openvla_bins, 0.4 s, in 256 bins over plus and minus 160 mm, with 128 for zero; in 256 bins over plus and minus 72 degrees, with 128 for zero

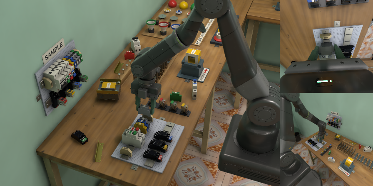R 22 66 1458, -2 85 52, 92 23 -33, 51. Base. Camera 1058, -3 -78 -63

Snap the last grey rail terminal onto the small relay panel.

129 144 141 128 128 128 95 128 128 128
